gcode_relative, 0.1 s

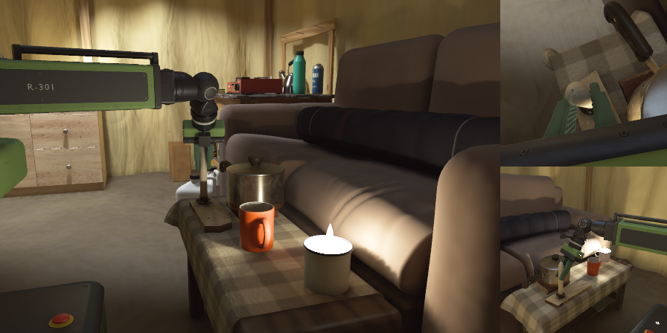R 568 319 140, 6 50 -86, 99 -13 -1, 21. Camera 369 -776 359, 29 93 -20, 95 -30 0

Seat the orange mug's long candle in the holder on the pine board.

G91 G1 X0.0 Y0.0 Z0.0 A0.0 B0.0 C0.0 S52.5
